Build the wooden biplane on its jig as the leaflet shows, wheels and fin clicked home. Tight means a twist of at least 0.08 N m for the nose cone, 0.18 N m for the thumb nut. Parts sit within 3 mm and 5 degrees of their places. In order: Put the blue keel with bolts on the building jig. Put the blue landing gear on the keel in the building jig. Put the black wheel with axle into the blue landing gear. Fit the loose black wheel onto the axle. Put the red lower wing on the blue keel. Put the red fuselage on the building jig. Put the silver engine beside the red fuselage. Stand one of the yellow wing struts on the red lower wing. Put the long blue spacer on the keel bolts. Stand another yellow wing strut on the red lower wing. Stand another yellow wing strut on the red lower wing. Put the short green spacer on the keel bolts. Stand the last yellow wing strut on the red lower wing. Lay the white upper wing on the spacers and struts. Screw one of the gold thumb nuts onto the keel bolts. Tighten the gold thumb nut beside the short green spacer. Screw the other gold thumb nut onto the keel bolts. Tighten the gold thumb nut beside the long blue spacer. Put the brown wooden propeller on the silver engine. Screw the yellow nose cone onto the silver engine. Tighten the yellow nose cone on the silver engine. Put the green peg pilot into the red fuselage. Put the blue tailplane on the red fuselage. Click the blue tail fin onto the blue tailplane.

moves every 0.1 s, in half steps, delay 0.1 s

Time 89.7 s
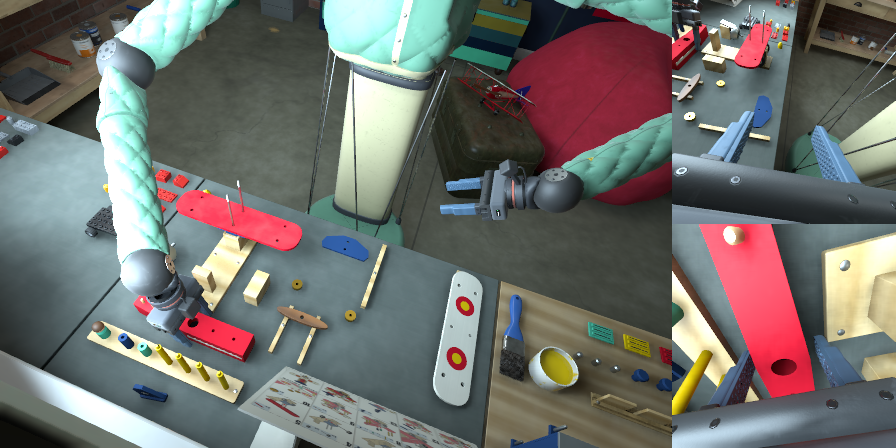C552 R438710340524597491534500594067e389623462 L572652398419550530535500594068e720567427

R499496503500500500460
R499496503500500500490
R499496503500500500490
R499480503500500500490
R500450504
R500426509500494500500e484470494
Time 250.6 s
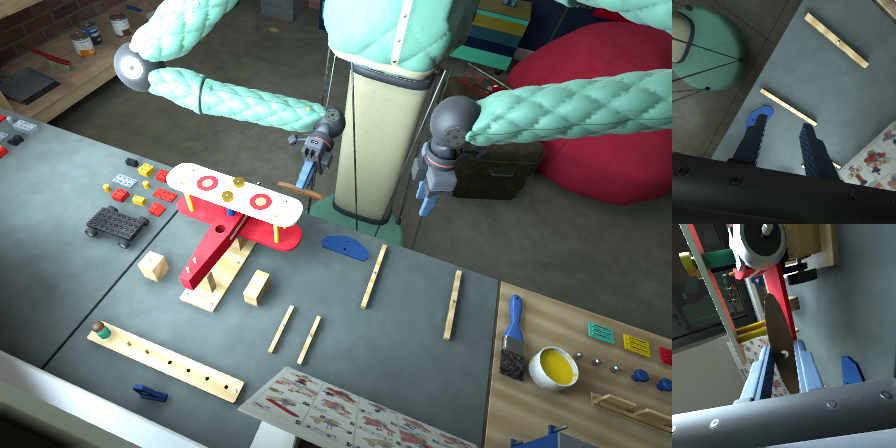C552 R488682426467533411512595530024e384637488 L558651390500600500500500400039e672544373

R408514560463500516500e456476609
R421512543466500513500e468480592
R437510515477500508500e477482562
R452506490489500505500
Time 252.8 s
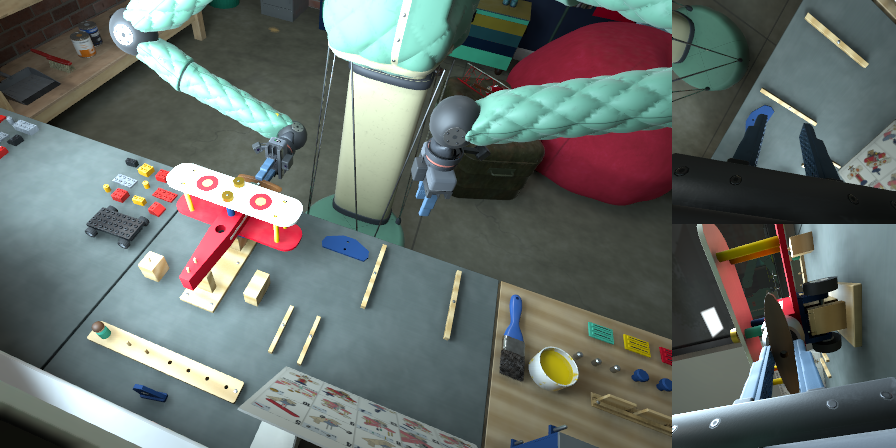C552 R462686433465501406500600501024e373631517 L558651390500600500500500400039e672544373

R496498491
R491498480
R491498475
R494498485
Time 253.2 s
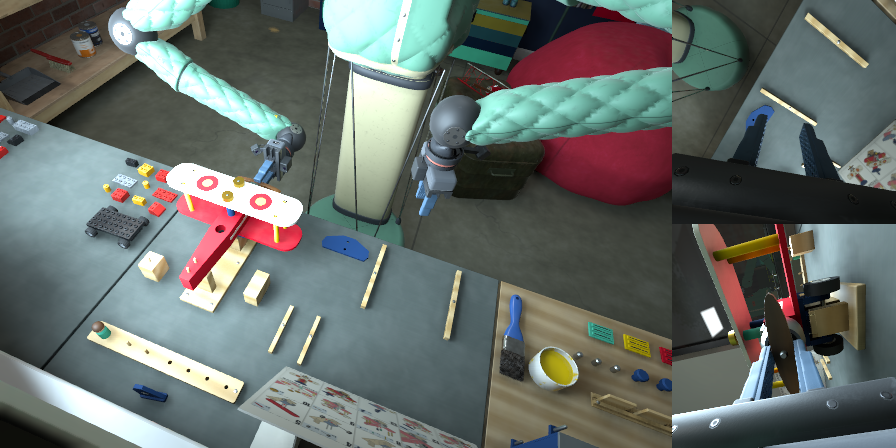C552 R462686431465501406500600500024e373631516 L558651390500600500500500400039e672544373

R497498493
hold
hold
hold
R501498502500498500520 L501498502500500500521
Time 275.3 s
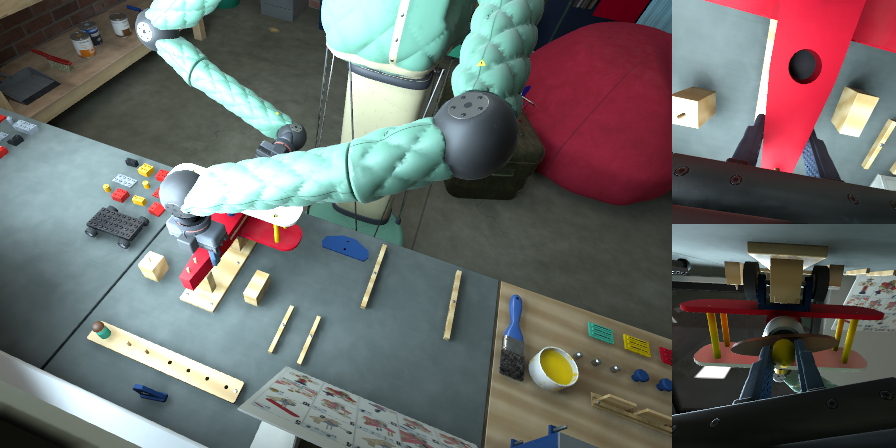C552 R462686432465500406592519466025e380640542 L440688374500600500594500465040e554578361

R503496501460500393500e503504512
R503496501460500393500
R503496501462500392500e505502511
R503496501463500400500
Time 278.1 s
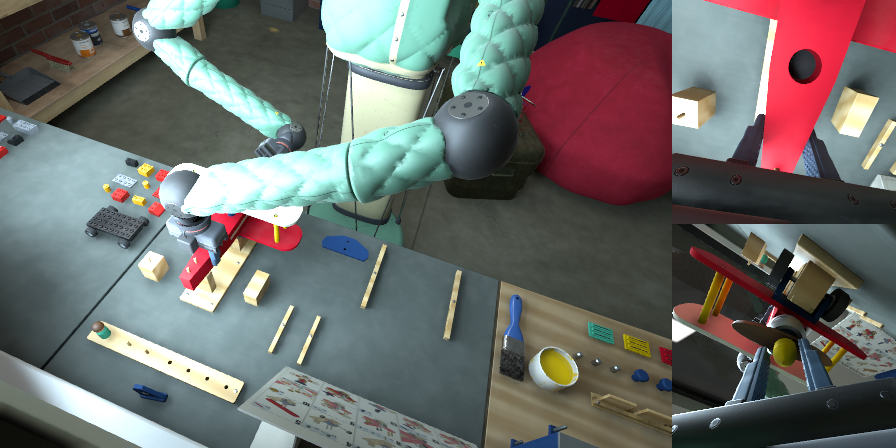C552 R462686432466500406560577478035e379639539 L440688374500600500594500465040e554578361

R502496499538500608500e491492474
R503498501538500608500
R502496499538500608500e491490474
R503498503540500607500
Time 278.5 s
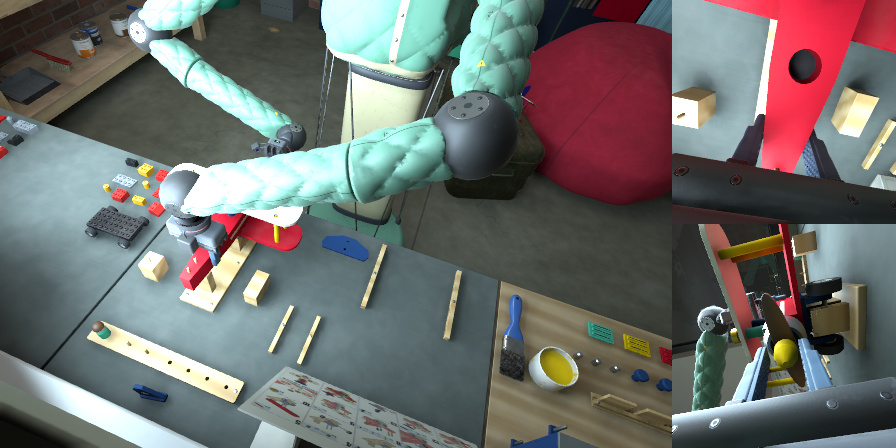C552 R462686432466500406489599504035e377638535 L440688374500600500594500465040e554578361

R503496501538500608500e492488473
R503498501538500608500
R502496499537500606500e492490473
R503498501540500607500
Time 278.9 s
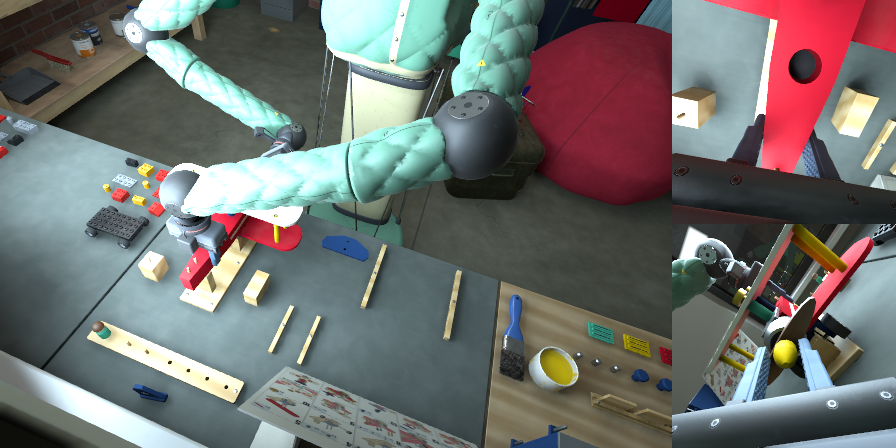C552 R462686432465500406425561528035e376636531 L440688374500600500594500465040e554578361

R503496501539500610500e492488473
R503498501539500610500
R503498501538500608500e492488471
R501498502539500605500
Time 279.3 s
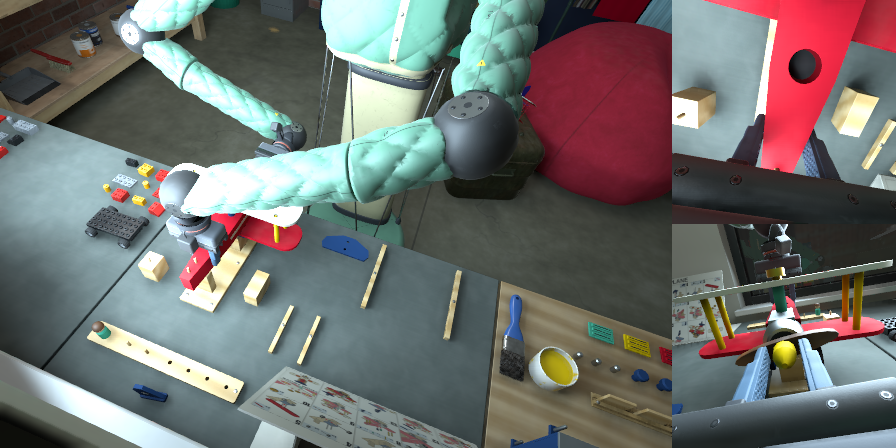C552 R462686432465500406408483534035e375635526 L440688374500600500594500465040e554578361

R503496501539500605500e492488471
R503498501538500608500
R503496501539498610500e495486467
R503498501540500607500
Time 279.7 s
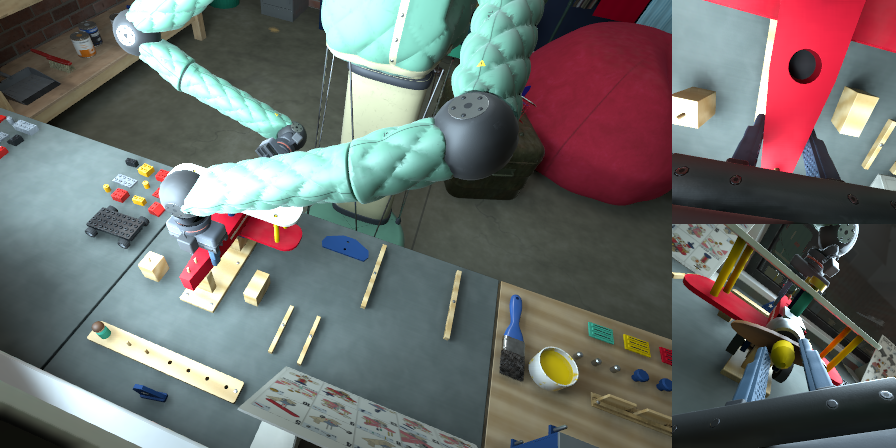C552 R462686432465500406447417520035e374633521 L440688374500600500594500465040e554578361

R503496501538500601500e495486467
R503498501525500568500
hold
hold
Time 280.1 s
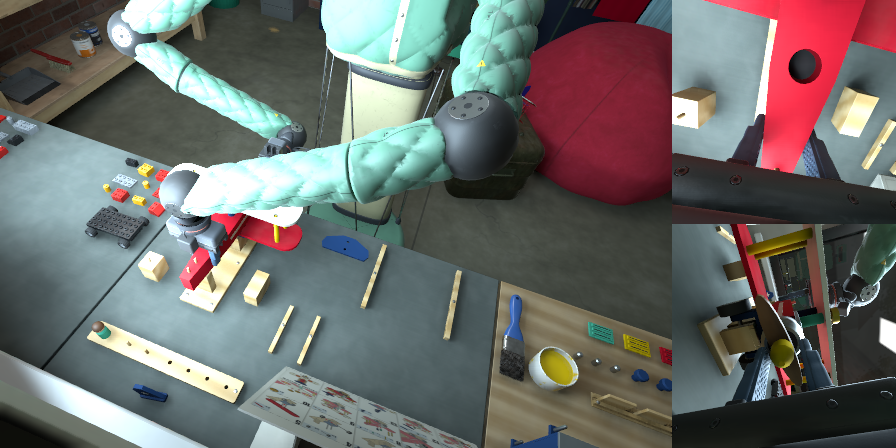C552 R462686432465501406501400499035e373631516 L440688374500600500594500465040e554578361

hold
R503498501494500487465
R503498501487500471500
R503498501478500440500
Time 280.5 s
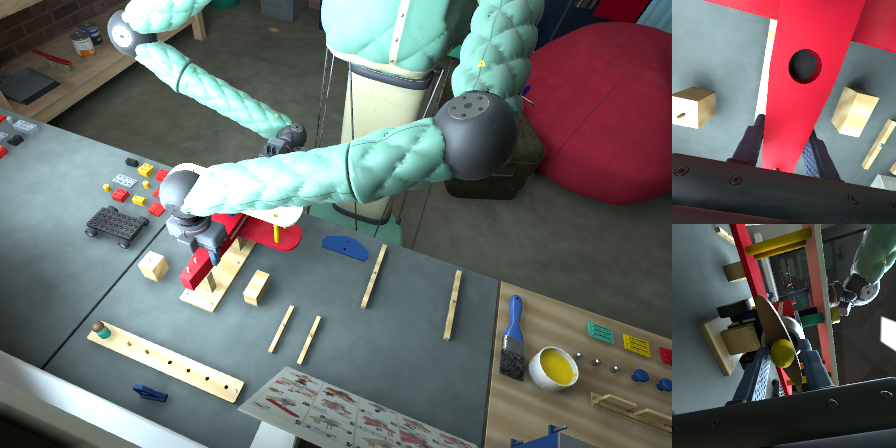C552 R462686432465501406495400501027e373631516 L440688374500600500594500465040e554578361

R503496501468500411500e500504520
R503494501462500397500
R503494501460500393500e502504521
R503496501461500395500
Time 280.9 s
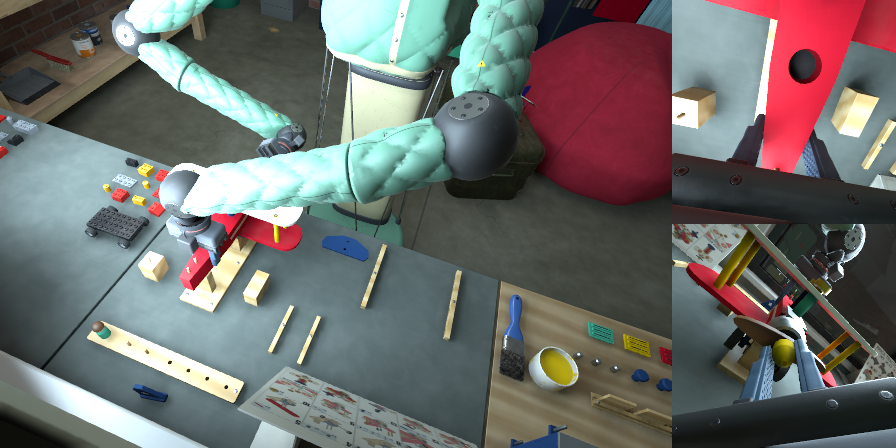C552 R462686432465501406439424522025e374633520 L440688374500600500594500465040e554578361

R503496501460500393500e502504521
R503496501461500395500
R503494501461500390500e502504521
R503496501461500395500
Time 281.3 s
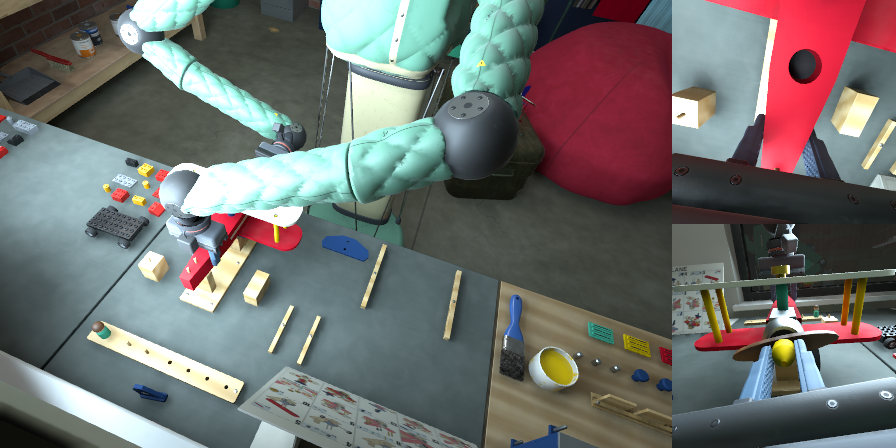C552 R462686432466501406406494534025e375635526 L440688374500600500594500465040e554578361

R503496501460502393500e503506516
R503496501461502395500
R503494501460500393500e503504516
R503496501460500393500
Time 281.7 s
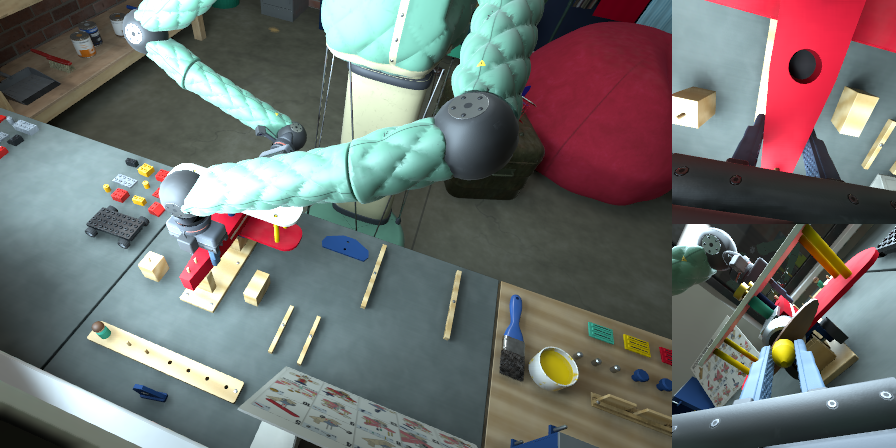C552 R462686432465500406425560528025e376636530 L440688374500600500594500465040e554578361

R503496501462500392500e503504516
R503496501460500393500
R503496501460500393500e505504515
R503496501462500392500
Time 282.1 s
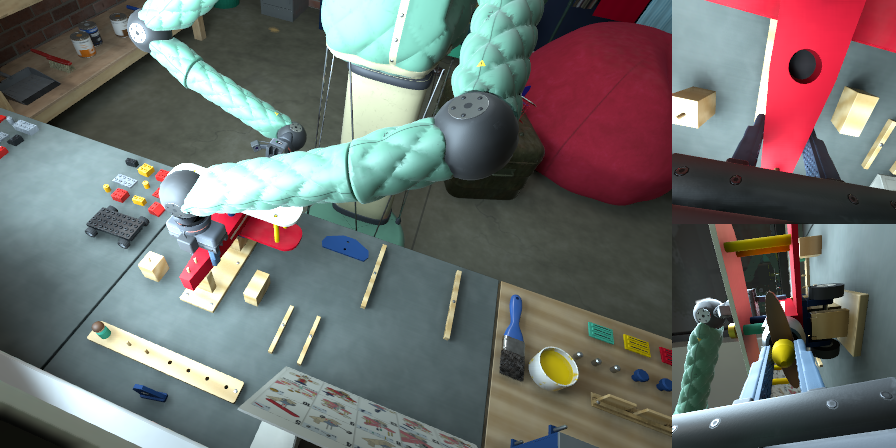C552 R462686432466500406489599505025e377638535 L440688374500600500594500465040e554578361

R503496501463500394500e504502514
R503496501460500393500
R503496501461500395500e504504514
R503496501463500394500
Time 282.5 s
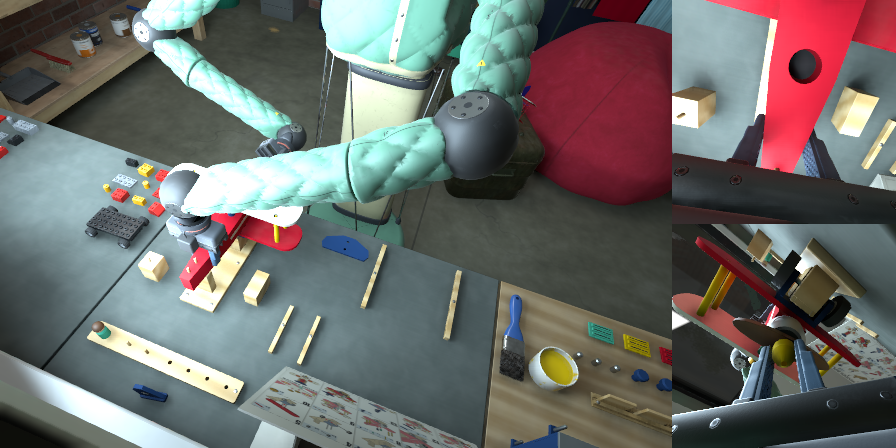C552 R462686432465500406566571476025e379639539 L440688374500600500594500465040e554578361

R503494501463500394500e503502512
R503496501460500393500
R503496501460500393500e504504514
R503496501460500393500
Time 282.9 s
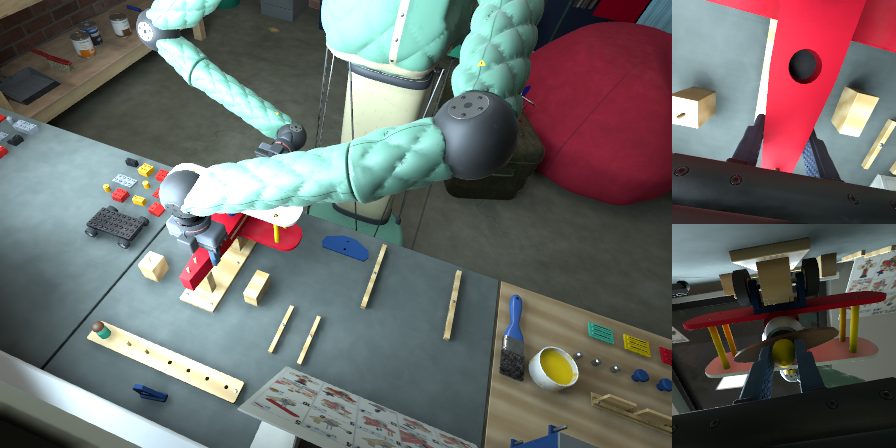C552 R462686432465501406594498465025e380641542 L440688374500600500594500465040e554578361

R503494501460500393500e505502511
R503496501461500395500
R503496501463500400500e504502509
R503496501476500434500
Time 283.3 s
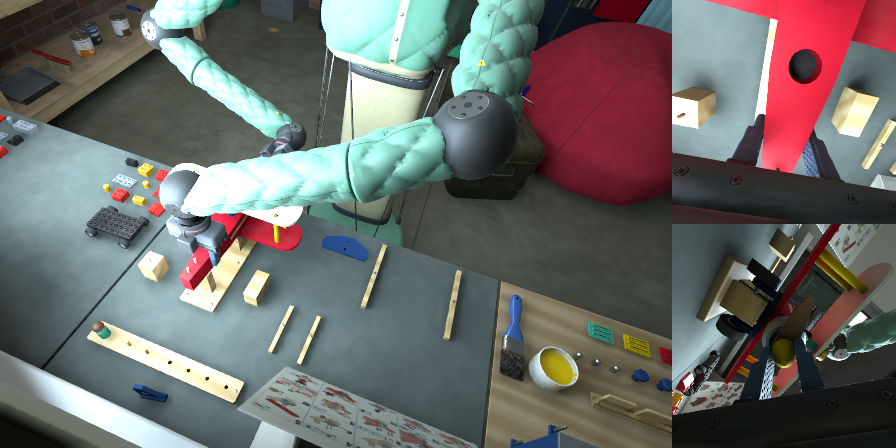C552 R462686432465501406564427476025e382642546 L440688374500600500594500465040e554578361

hold
R503496501498500496500
hold
R503496501501500502510
R503496501502500510500
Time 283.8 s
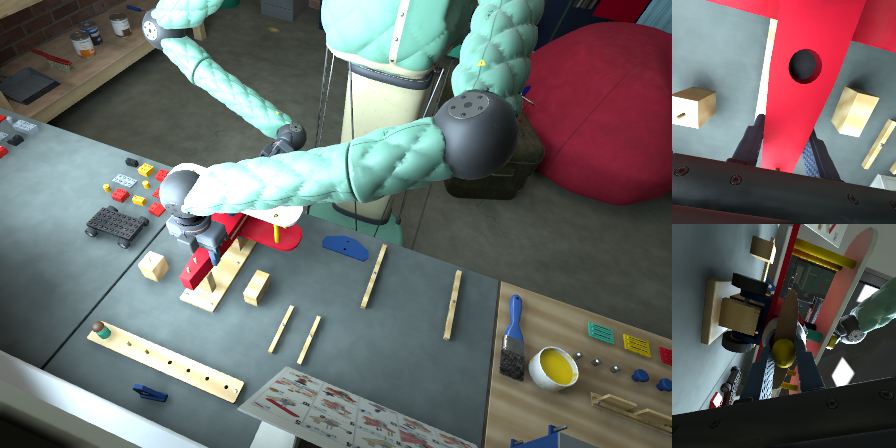C552 R462686432465501406548414482025e382642547 L440688374500600500594500465040e554578361

R503496501508500523500
R501498502520500555500
R501496502531500587500e489492481
R503498501538500601500
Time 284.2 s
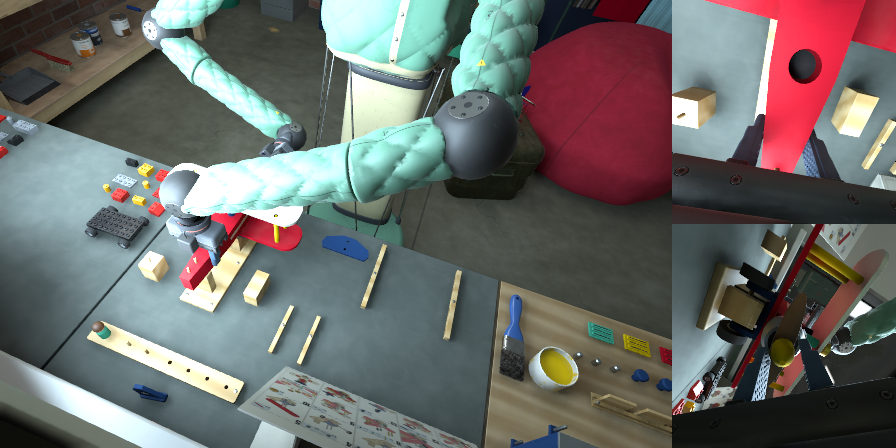C552 R462686432465500406569432474035e382642547 L440688374500600500594500465040e554578361

R503498501539500605500e490492476
R503498501538500608500
R503498501537500606500e490490476
R503498501540500607500
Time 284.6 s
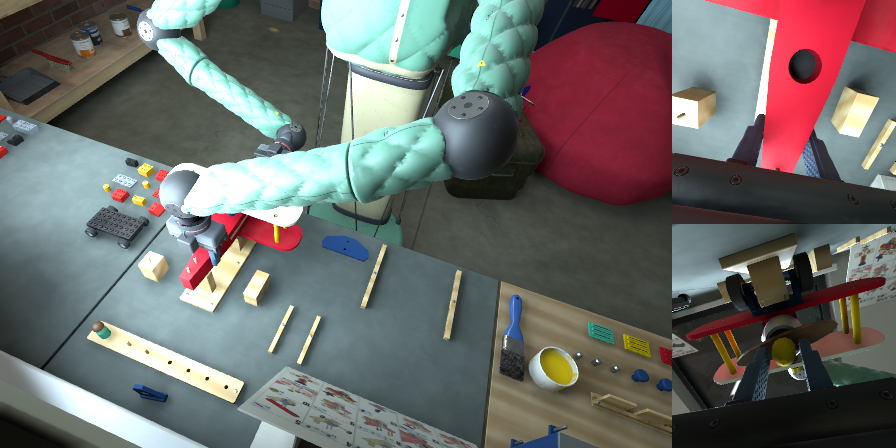C552 R462686432465500406594505465035e380641543 L440688374500600500594500465040e554578361

R502496499540500607500e490490476
R503498501537500606500
R503496501538500608500e491492475
R503498501539500605500
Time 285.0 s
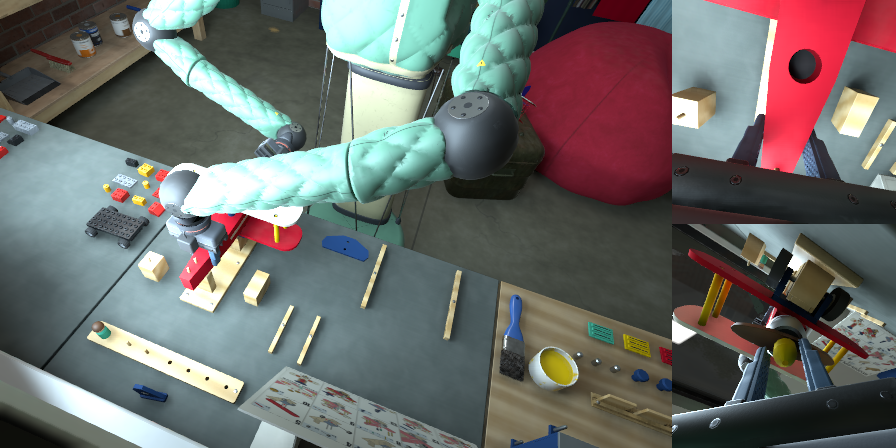C552 R462686432465500406561576477035e379639539 L440688374500600500594500465040e554578361

R503496501539500605500e490490476
R503498501537500606500
R503498501538500608500e491490474
R503498501538500608500
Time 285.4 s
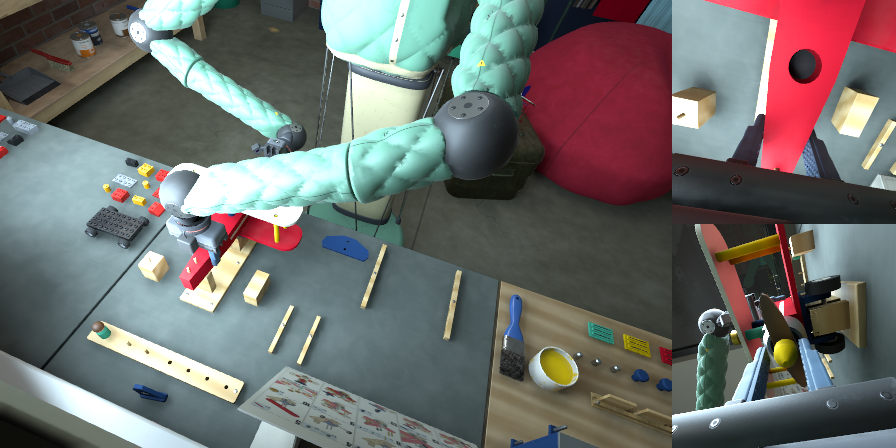C552 R462686432465500406492600503035e378638535 L440688374500600500594500465040e554578361

R503496501540500607500e491488474
R503498501539500605500
R502496499537500604500e491490475
R503498501538498608500
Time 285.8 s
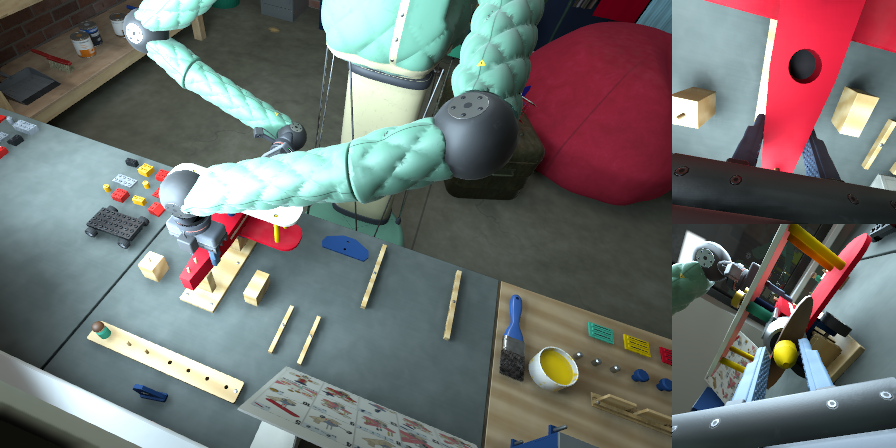C552 R462686432465501406427563527035e376637531 L440688374500600500594500465040e554578361

R503498501538500608500e491488474
R501498502539500605500
R503496501539500605500e492488471
R503496501537500604500
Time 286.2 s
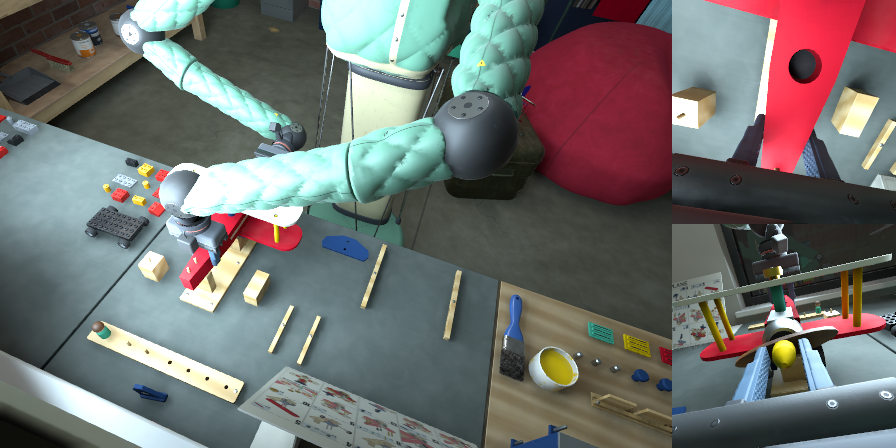C552 R462686432465501406407488534035e375635526 L440688374500600500594500465040e554578361

R503498501537500606500e494488470
R503498501538500608500
R503496501539500605500e494486470
R503498501540500607500
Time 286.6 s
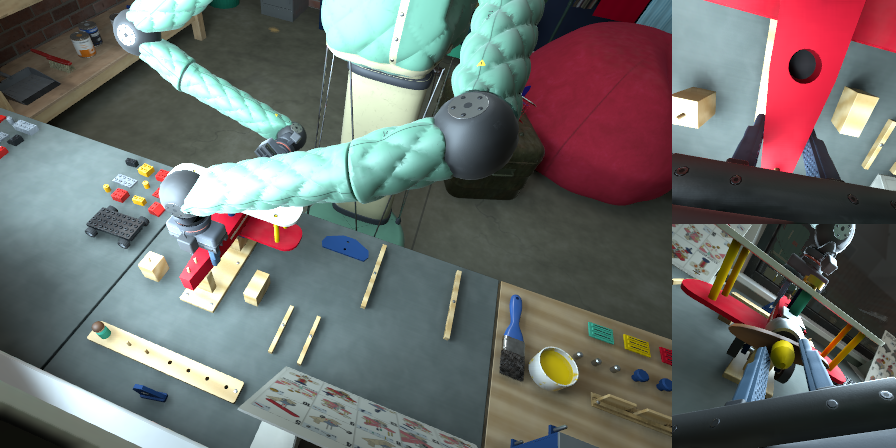C552 R462686432465500406443421521035e374633521 L440688374500600500594500465040e554578361

R502496499538498601500e493486468
R503498501524498564500
R503496501509500525500
hold
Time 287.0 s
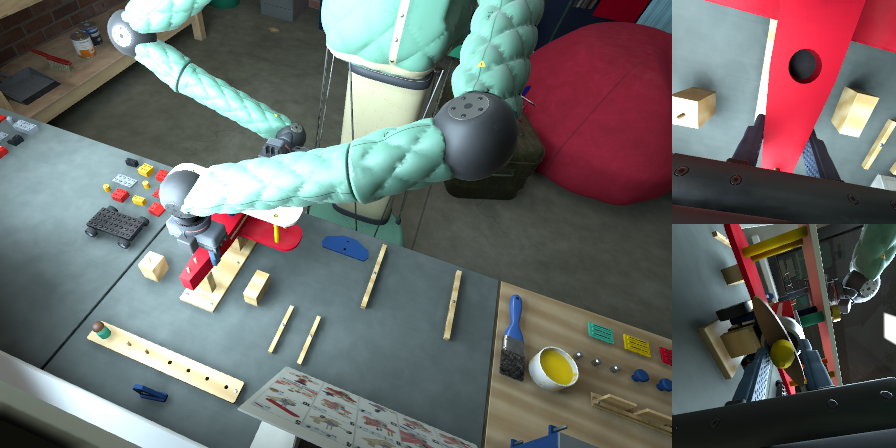C552 R462686432466501406495400501035e373631516 L440688374500600500594500465040e554578361

hold
R503498501494500487465
R503498501489500470500
R503498501478500440500e501502513
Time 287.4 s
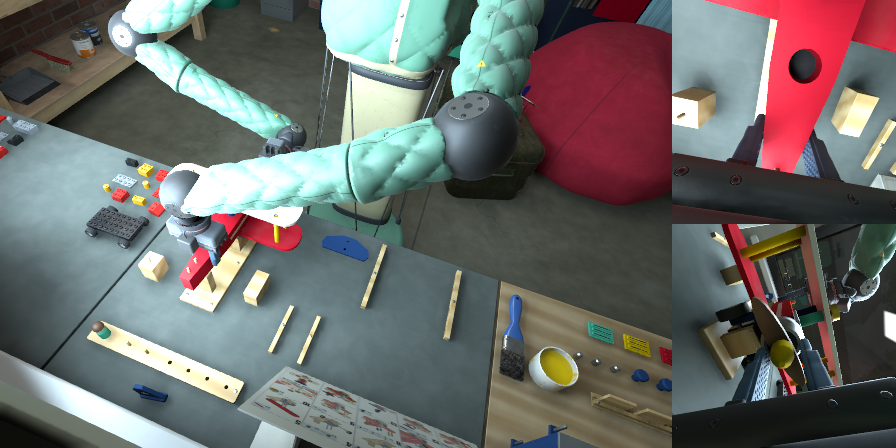C552 R462686432465500406490401503035e373632516 L440688374500600500594500465040e554578361

R503498501470500415500
R503496501463500400500e502504521
R503496501461500395500
R503494501461500395500e502504521
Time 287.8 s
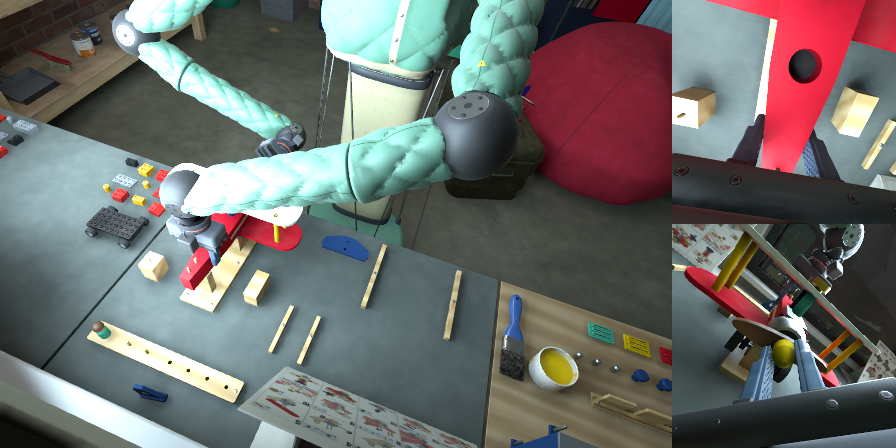C552 R462686432466500406436427523025e374633521 L440688374500600500594500465040e554578361

R503496501462500397500
R503496501462500399500e502504519
R503496501462500399500
R503494501463500394500e502504519
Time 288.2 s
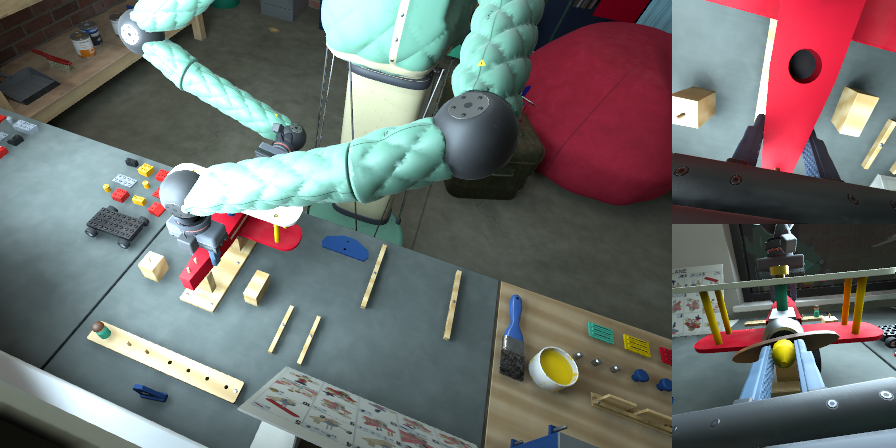C552 R462686432466500406406496534025e375635526 L440688374500600500594500465040e554578361

R503496501461500395500
R503496501462500397500e503504516
R503496501461500395500
R503496501462500397500e502504514
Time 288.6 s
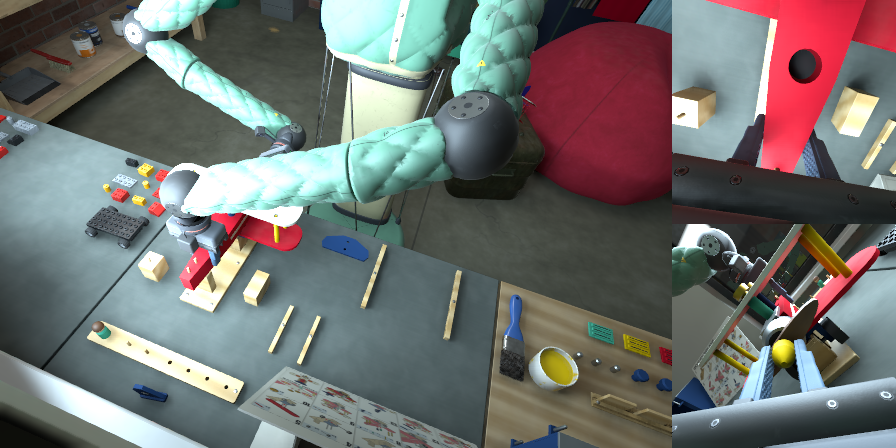C552 R462686432466500406425561528025e376636530 L440688374500600500594500465040e554578361

R503496501461500395500
R503494501463500396500e503502516
R503496501463500396500
R503496501462500397500e504504514
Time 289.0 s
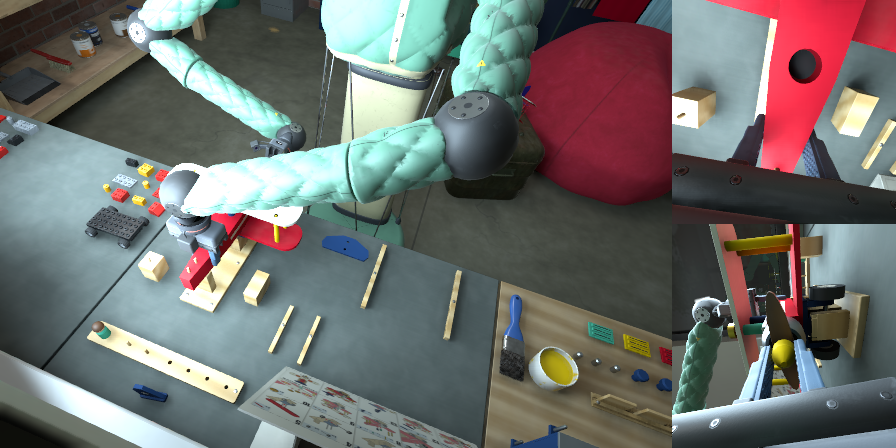C552 R462686432466501406496600502025e377638535 L440688374500600500594500465040e554578361

R503498501462500397500
R503496501463500396500e503502512
R503496501463500394500
R503496501461500395500e504504514
